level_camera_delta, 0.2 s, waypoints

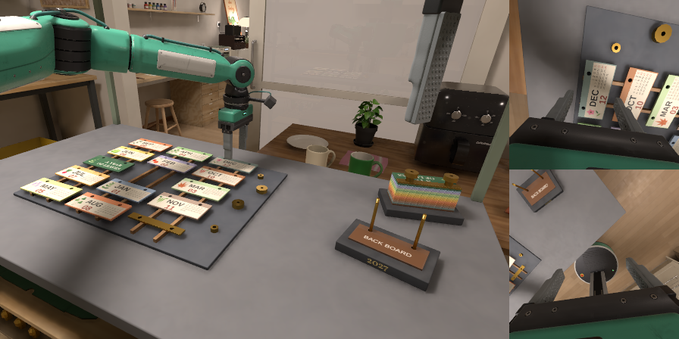R 158 53 179, 0 100 0, 51 0 -86, 110. L -40 324 801, 0 100 0, -43 -1 -90, 72. Base. Camera 387, 2 43 90, 100 -4 0

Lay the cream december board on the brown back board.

R500500500500500500500 L499503499 B500500500
